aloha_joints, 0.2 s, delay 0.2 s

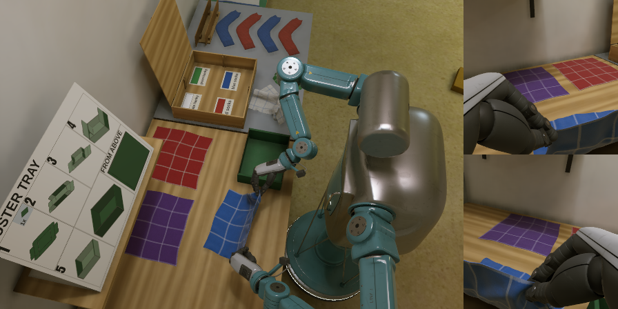R joints 101 12 -107 130 26 -77 143, 397 93 152, 7 57 -82, 100 -1 8, 0, tips 15 43 125, 21 51 125, 6 49 126. L joints 43 106 -62 129 141 -9 -12, 398 306 152, 5 -65 -76, -100 1 -7, 0, tips 11 -46 123, 21 -44 123, 3 -50 127. Torso joints 252. Base. Camera 358 618 1256, 13 -50 -85, -97 -25 0
[0.759, 1.843, -1.090, 2.259, 2.452, -0.164, -0.212, 0.00, 0.011, -0.046, 0.123, 0.021, -0.044, 0.123, 0.003, -0.050, 0.127, 1.762, 0.216, -1.873, 2.263, 0.445, -1.348, 2.495, 0.00, 0.015, 0.043, 0.125, 0.021, 0.051, 0.125, 0.006, 0.049, 0.126, 0.252, 0.000, 0.000, 0.000]

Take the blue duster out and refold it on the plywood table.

[0.958, 1.870, -1.345, 2.289, 2.564, -0.189, -0.370, 0.00, 0.018, -0.071, 0.111, 0.019, -0.029, 0.116, 0.005, -0.038, 0.120, 1.635, 0.220, -1.837, 2.316, 0.373, -1.434, 2.470, 0.00, 0.019, 0.073, 0.111, 0.019, 0.033, 0.116, 0.005, 0.039, 0.120, 0.252, 0.000, 0.000, 0.000]
